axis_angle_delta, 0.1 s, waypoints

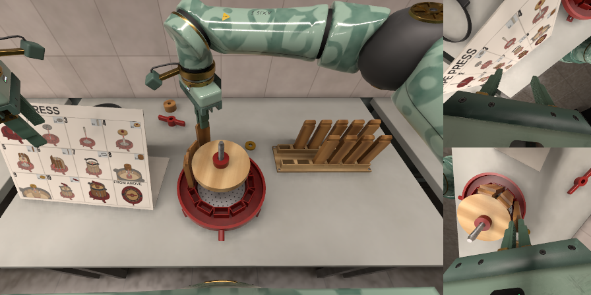R 471 41 1089, 1 0 -100, 87 49 1, 7. L 403 373 1139, 0 -1 -100, -85 -52 1, 61. Base. Head -1 52. Camera 120 -1 1433, 62 -1 -79, -1 -100 0

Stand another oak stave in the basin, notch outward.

right position: -0.6 -0.4 -0.3; rotation: -0.01 1.00 0.00 0.5; gripper: 0.0
left position: 0.0 0.0 0.0; rotation: -0.88 -0.45 0.14 0.4
base: 0.0 0.0 0.0
head: 0.4 0.0
